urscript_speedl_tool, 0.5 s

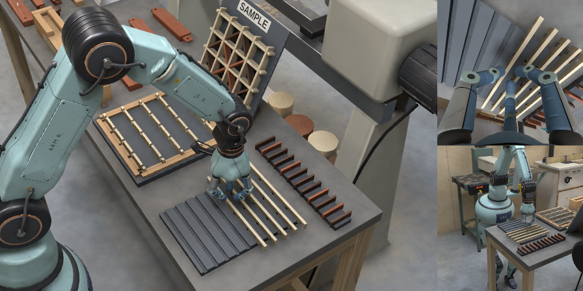R 20 1037 867, 0 100 0, 84 0 54, 20, tips 0 -18 146, 15 9 147, -15 9 146. Base. Camera 1092, 0 71 70, 100 1 0

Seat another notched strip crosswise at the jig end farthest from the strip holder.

speedl(in_tool([-0.006, 0.000, 0.012, 0.00, 0.00, 0.00]), a=5)
rq_move(218)
set_thumb([0.000, 0.000, 0.000])
set_index([0.000, 0.000, 0.000])
set_middle([0.000, 0.000, 0.000])
set_base([0.000, 0.000, 0.000])
